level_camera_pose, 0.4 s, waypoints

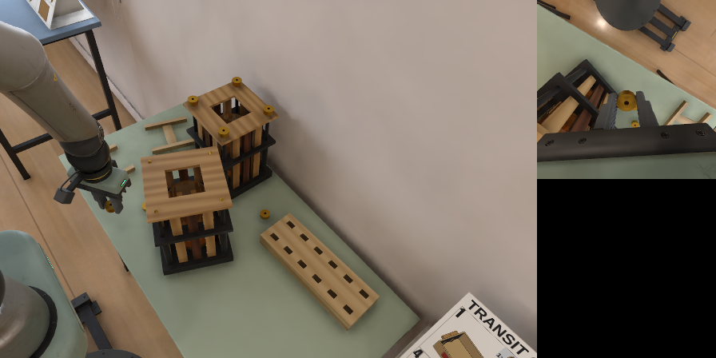R -304 773 524, 0 100 1, -96 0 29, 27. Base. Camera 985, 5 78 62, 100 -6 0
R424693381500600501404500529027 B500500500

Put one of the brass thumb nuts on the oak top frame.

R440672372500600500400500497018
